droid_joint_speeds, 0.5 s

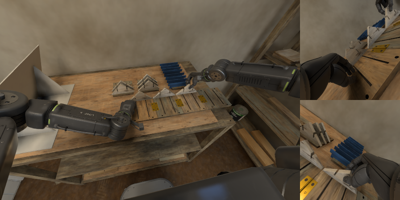R joints 106 69 -123 101 74 -34 44, 557 -329 77, 2 18 -98, 100 2 2, 9, tips 14 27 104, 21 49 105, 5 48 104, -9 36 47, -19 35 43. L joints 86 26 -120 122 3 -76 110, 483 4 37, 41 -11 -91, -87 24 -42, 8, tips 13 -29 104, 20 -49 105, 6 -49 105, -8 -34 55, -18 -33 50. Torso joints 720. Base. Head -11 50. Camera 127 -16 526, 63 -12 -77, -19 -98 0

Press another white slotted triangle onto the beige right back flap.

[0.02, 0.01, 0.01, 0.02, 0.01, -0.03, -0.01, 0.78, -0.002, -0.010, 0.001, 0.000, 0.012, 0.000, 0.000, 0.011, 0.003, 0.000, -0.003, 0.011, 0.001, -0.002, 0.008, 0.00, 0.00, 0.00, 0.00, 0.00, 0.00, 0.00, 0.75, 0.001, -0.003, 0.000, 0.000, 0.000, 0.000, 0.000, 0.000, 0.000, 0.000, 0.000, 0.000, 0.000, 0.000, 0.000, 0.001, 0.000, 0.000, 0.000, 0.00, 0.00]
